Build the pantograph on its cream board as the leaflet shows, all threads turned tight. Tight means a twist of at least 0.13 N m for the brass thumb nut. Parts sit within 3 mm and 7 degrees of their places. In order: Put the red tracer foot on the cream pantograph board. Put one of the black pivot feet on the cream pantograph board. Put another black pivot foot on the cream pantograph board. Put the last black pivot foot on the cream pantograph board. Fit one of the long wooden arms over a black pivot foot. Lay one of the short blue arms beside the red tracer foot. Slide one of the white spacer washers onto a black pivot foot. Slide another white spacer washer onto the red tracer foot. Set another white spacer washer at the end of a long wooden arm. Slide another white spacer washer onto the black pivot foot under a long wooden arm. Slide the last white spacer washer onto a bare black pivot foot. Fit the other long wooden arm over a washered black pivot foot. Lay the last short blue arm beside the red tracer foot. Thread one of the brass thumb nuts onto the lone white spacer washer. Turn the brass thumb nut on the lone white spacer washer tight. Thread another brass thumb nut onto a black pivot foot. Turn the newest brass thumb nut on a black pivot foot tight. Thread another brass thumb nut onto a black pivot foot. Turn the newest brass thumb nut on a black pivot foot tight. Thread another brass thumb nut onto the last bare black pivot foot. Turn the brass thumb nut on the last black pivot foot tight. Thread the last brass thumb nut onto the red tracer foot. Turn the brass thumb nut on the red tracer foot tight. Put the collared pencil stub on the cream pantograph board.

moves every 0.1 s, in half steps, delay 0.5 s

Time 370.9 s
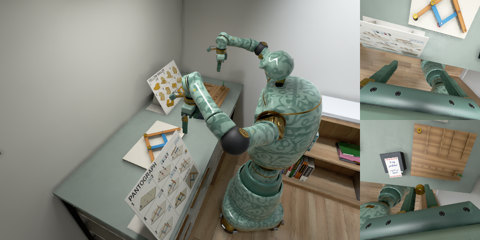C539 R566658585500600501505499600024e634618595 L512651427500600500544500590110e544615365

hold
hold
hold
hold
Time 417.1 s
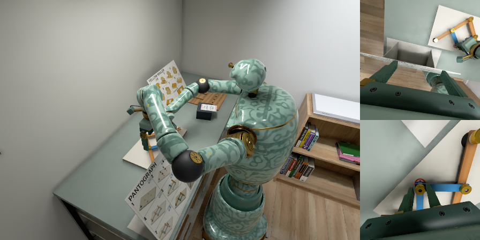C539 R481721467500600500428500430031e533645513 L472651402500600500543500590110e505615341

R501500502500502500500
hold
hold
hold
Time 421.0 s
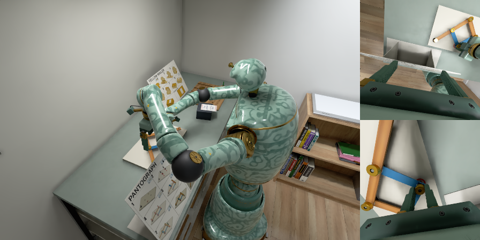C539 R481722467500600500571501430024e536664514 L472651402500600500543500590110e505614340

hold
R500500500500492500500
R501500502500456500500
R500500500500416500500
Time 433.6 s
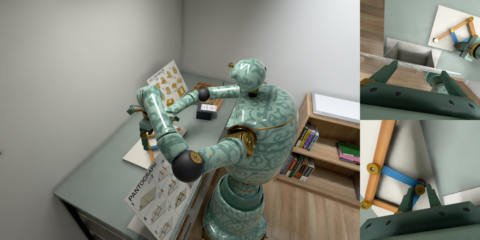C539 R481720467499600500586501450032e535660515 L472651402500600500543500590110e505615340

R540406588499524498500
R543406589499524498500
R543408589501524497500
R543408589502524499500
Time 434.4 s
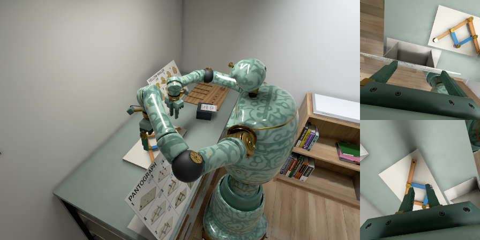C539 R493683494499600500571500429029e546639543 L472651402500600500543500590110e505615340

R548454606499528498500
R551476607499530498500
R550490604502528499500e575506547
R539498584502522499500
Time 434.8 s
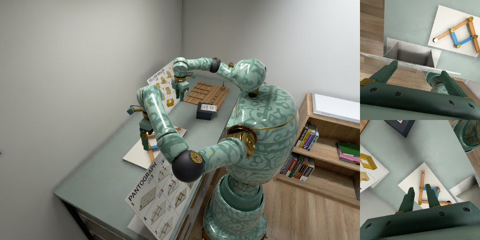C539 R501664513499600500557500418029e558628555 L472651402500600500543500590110e505615340

R526500559502516499500
R515500533502510499500
R507500515
hold
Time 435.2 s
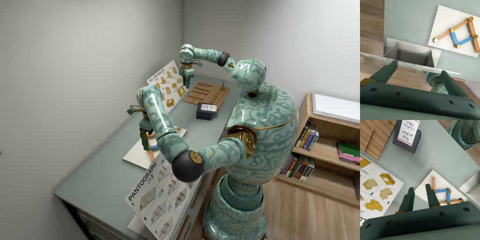C539 R511658535500600500539500408029e574626565 L473651402500600500543500590110e505615340

hold
hold
B499497500
B496489500
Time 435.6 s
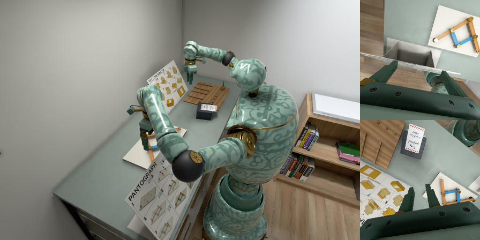C539 R515658544500600501532501405029e580626568 L473651402500600500543500590110e505615340

B491479500
R506498504498500501500 B487469500
B484461500
B483457500
B484459499
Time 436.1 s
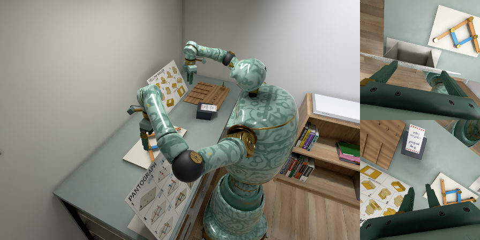C539 R516658545500600501532501405029e581626569 L473651403500600500543500590110e506615342

B486463499
B488471500
B492481500
hold
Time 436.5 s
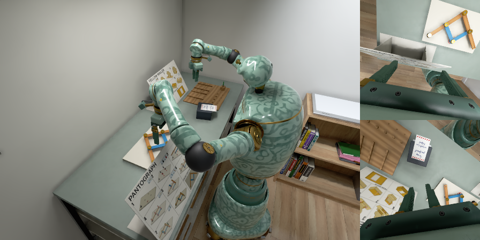C539 R529658556500600500532500405029e593626580 L486651415500600500543500590110e518615353

hold
R497500499500498500500 B500500500
R508498510500486500500
R522498526500470500500
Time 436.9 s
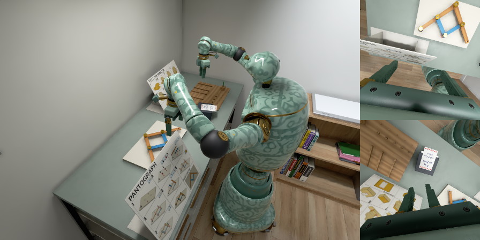C539 R539658566500600500532500405029e603626590 L496651425500600500543500590110e528614362

R534498545500444500500
R545500563500420500500
R556502576500402500500
R562508582503394501500
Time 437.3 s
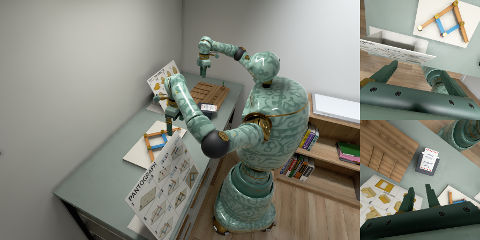C539 R539658567500600500535500406029e604626590 L496651424500600500543500590110e528615363

R561522585503392501500
R561538585502390499500
R561554585502390499500
R560564583502392499500
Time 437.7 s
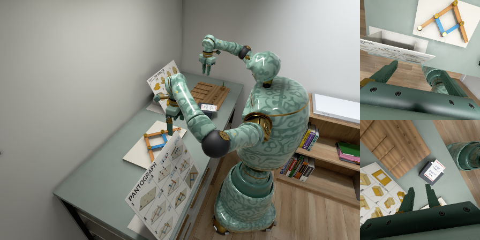C539 R548658579500600500578500437029e616625594 L496651424500600500543500590110e528615363

R560570583502392499500
R560570583502392499500
R561570585500390500500
R561570585500390500500
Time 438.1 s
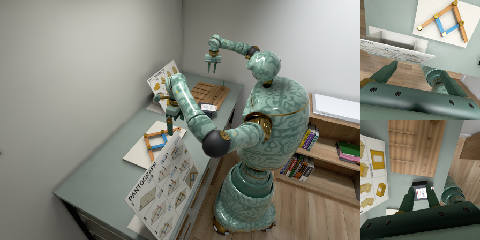C539 R561666597500600500599500511029e632628597 L496651424500600500543500590110e528615363

R560572583503392501500
R560572583503392501500
R560570583502392499500
R558568584500392500500
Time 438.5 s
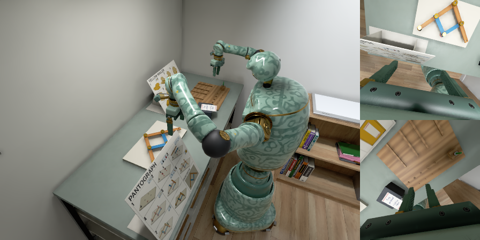C539 R574681615500600500562500578029e644635597 L496651425500600500543500590110e528615363

R557566580501396502500
R550558574503406501500
R538542555503428501500
R522526535502454499500
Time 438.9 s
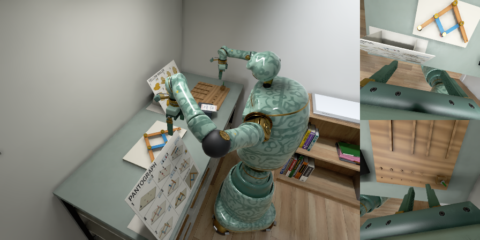C539 R586696632500600500489500599029e650640597 L496651425500600500543500590110e528615363

R510510516502478499500e492494503
hold
hold
R499500498500500500500
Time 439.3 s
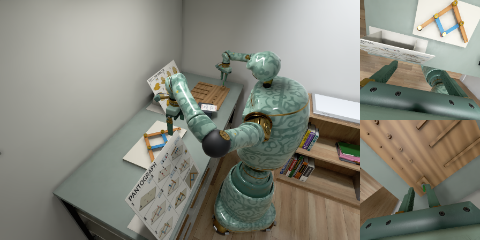C539 R597708647500600500430500572029e649642597 L496651425500600500543500590110e528615363

hold
R500506500
R500514500
R500528500
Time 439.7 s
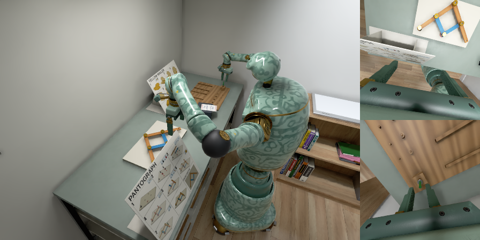C539 R599710649501600501424500565029e648642597 L496651425500600500543500590110e528615363

R497538499
R499546498
R500546500
R502534499
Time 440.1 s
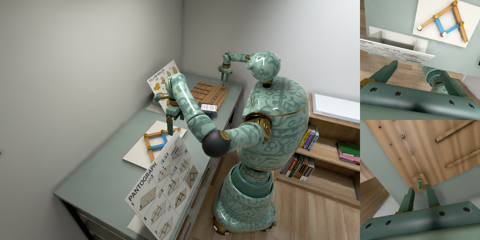C539 R599712649501600500424500565029e647642597 L496651425500600500543500590110e528615363

R500520500
R500508500
hold
hold
